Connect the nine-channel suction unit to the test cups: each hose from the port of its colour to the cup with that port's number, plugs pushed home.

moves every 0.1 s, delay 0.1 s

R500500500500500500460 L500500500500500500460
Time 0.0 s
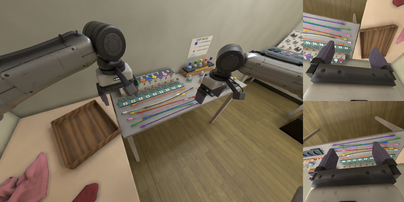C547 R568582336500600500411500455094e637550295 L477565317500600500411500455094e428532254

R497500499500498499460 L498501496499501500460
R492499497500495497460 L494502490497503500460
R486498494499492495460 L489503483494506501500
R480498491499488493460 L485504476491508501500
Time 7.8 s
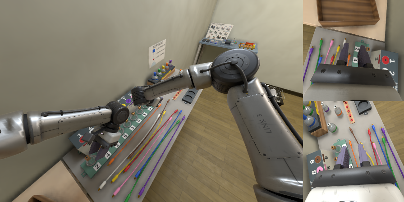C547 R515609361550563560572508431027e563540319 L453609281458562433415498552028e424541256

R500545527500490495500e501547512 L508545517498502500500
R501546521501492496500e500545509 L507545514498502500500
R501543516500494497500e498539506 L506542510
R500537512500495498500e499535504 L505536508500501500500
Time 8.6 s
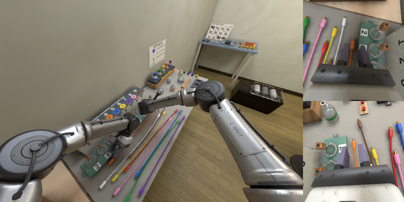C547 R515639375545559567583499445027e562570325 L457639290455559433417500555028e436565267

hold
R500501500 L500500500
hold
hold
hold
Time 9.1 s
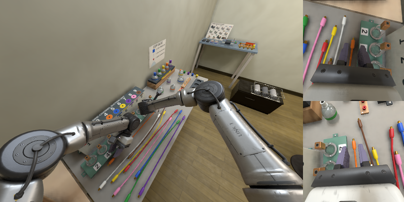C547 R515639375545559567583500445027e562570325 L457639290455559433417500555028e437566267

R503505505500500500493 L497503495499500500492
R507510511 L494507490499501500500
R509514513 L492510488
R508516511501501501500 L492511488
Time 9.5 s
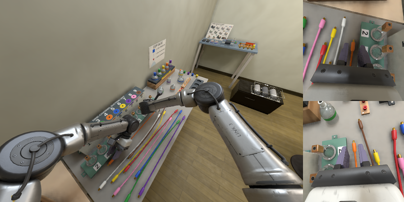C547 R517642379545559567583500445027e563572325 L456641287455558433417500556028e435567267

R506515508 L494511490
R503513505500500500500 L496509493
R502507503
L500502499
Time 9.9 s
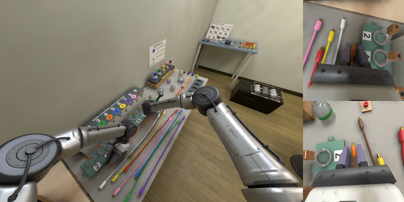C547 R519648382545559567583500444020e562576325 L453645284455558433417500556020e432568266

L500506500
L500510499
L500507499
hold
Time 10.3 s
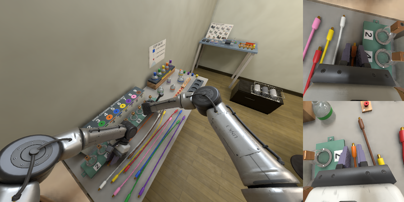C547 R519648382545559567583500444020e562577325 L453648283455558433417500556020e432570266

R501501500500500500480 L500501500500499500481
hold
hold
hold
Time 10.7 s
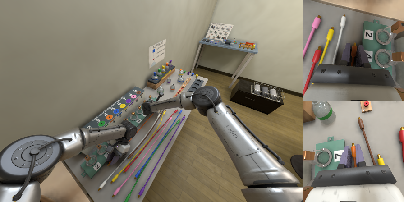C547 R520648382545559567583500444013e562577325 L453648284455558432417500555016e432571266

R500501500
hold
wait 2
R500498499498500503500 L501499499503500498500
R499495498495500505500 L501496499506500496500
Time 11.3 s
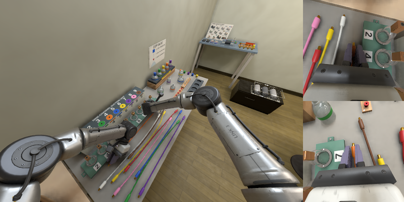C547 R519648382545559567583500444012e562577325 L453648284455558432417500555012e432571266

R499491498492500508500 L500491499509500494500
R498488498490501510500 L500488500512500492500e482477490
R498486497488501512500 L499486501514500491500
R498486496486501513500 L500485501514500490500
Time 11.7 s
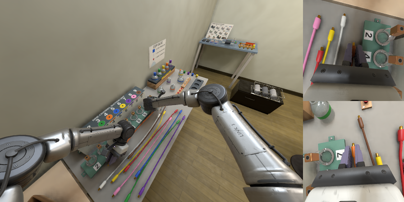C547 R519644381539570560582503443012e568574325 L453644283460570441417499555012e426564263

R498485496486501513500 L500485500514500490500
R498485497487501513500e514491500 L500485500515500490500
R497485496487501513500 L500485500515500490500
R497484496487501513500 L500485500515500490500
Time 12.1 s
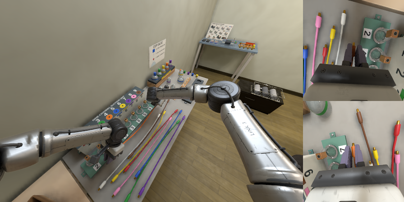C547 R518638379525587544581506441012e575570325 L453638283471586458417499555012e416555255

R497484496487501513500 L500485501515500490500
R497484495487501513500 L501484501515500490500
R495485492486502512500 L501485502514499490500e480488478
R493486489486503512500 L502486502514499490500
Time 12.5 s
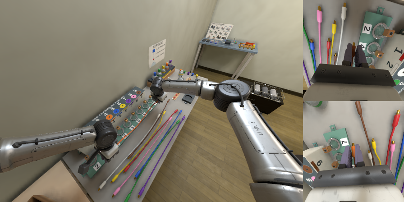C547 R517631377508596525578510439012e582569325 L454631284484597479417498555012e406550246

R490488485487504513500 L503487504515499490500
R489488482488504513500 L503488505515500490500
R488488480487504512500 L503488505515500490500
R486488481487505512500 L503488504514499490500
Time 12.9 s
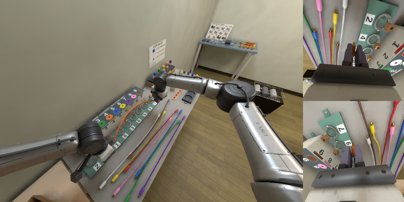C547 R513625371490599506573511433012e586569324 L455626285499600501416498554012e398547236

R484489482487506512500e504501499 L500488502514499490500
R482488485487506513500 L494490500514499491500
R478488489488507512500 L486491495514498491500e475506464
R474488493488508511500 L479492490514498491500e473508456
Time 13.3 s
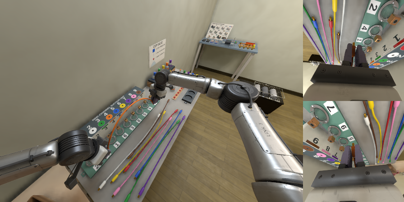C547 R506620364473595488565509425012e587570324 L454620286512597523415498553012e390548226

R468489496488508511500 L471494486513499491500e472515448
R464491496488509511500 L467497486512499491500e474518443
R458492493491509509500 L468499494511498493500
R453495487493507506500 L473502504509498495500
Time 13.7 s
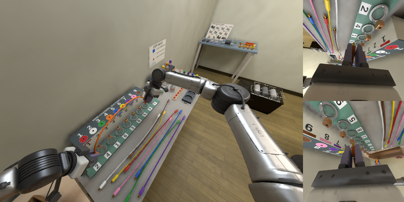C547 R494615361456586476554505416012e581573325 L443618281523588541414499550012e379554204

R450497483495505504500 L481505515505499497500
R451500480497504503500e470502500 L487506522503500498500
R454502479499503502500e471500499 L493506522
R457502480500502501500e470499498 L497506519501499499500
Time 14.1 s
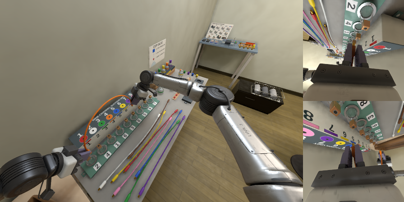C547 R473614354448581473547501412012e568575325 L434620286527582550413500549012e377559198

R459502481e468499497 L501505515
R460501481500501500500e467498496 L503504513
R462501482 L505503511
R466502484 L505503509
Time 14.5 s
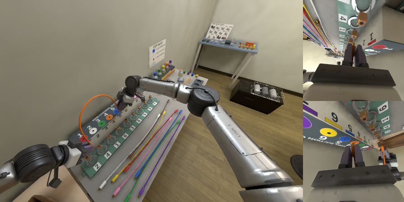C547 R455615345447581474545501411012e554575324 L434622293528582551412500548012e378560204

R474502488 L504503506
R483504492 L502505504
R492506496 L501507502
R496508498 L501507501
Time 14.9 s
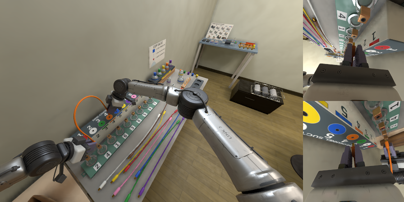C547 R444616339447581474545501410012e544576321 L435624296528582551412500548012e379560208

R499506499 L501505500
L500503500
R500500501
hold
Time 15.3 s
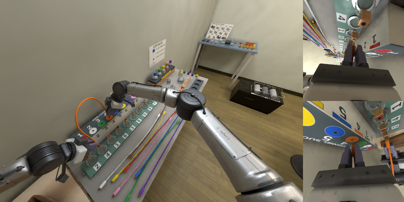C547 R443618338447581474545501410012e543577321 L436626296528582551412500548012e379561209

L500500500
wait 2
R500500500
R500502500500501500500 L500502500501500500500
R500505500 L500505499501500499500
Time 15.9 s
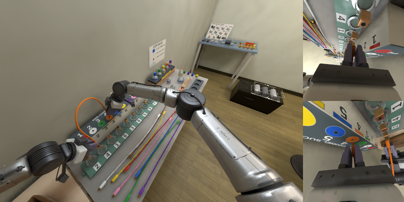C547 R443618339447581474544501410012e543577321 L436626296528582551412500548012e379562209

R500507500499501500500 L500506499501500499500
R500506500 L500505500
R500505500 L500504500
R500504500 L501505500
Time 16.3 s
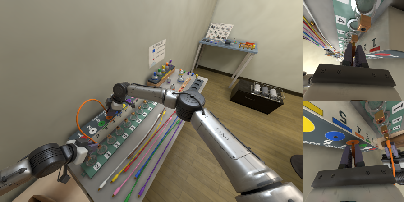C547 R443621339446580474543500410012e543579321 L436628296528581552412500548012e379563208

R501505500 L501506499
R501507499501500499500 L500507499499500500500
R501507499 L500506498
Re499498500
